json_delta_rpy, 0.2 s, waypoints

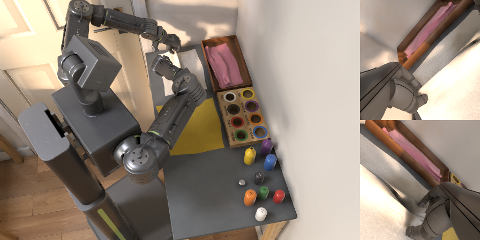R 482 151 18, 1 1 -100, 88 -47 0, 27, tips 12 12 105, 12 67 106, 6 36 63, -8 33 55, -18 33 50. L 551 324 36, 4 8 -100, -91 42 0, 0, tips 13 -34 102, 14 -46 103, 6 -38 52, -8 -36 47, -18 -35 42. Base. Camera -51 -666 1311, 27 45 -85, 80 -59 -6

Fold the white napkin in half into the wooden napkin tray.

{"right": {"position": {"x": -0.3, "y": -0.1, "z": -1.9}, "rotation": {"roll": 0.0, "pitch": -0.1, "yaw": 0.0}, "grip": 0.33, "thumb": {"thumb_x": 0.1, "thumb_y": 0.0, "thumb_z": 0.0}, "index": {"index_x": 0.0, "index_y": -0.2, "index_z": 0.0}, "middle": {"middle_x": 0.0, "middle_y": 0.0, "middle_z": 0.1}, "ring": {"ring_x": -0.1, "ring_y": -0.2, "ring_z": -0.2}, "little": {"little_x": 0.1, "little_y": 0.0, "little_z": 0.1}}, "left": {"position": {"x": -0.4, "y": 0.4, "z": -0.4}, "rotation": {"roll": -0.2, "pitch": 0.2, "yaw": 0.0}, "thumb": {"thumb_x": 0.2, "thumb_y": -6.9, "thumb_z": -2.2}, "index": {"index_x": 1.1, "index_y": 7.3, "index_z": -2.8}, "middle": {"middle_x": 0.0, "middle_y": -0.1, "middle_z": 0.0}, "ring": {"ring_x": -0.2, "ring_y": 0.0, "ring_z": 0.2}, "little": {"little_x": 0.6, "little_y": 0.7, "little_z": 0.5}}, "base": {"forward": 0.3, "left": 0.0, "turn_left": 0.0}}
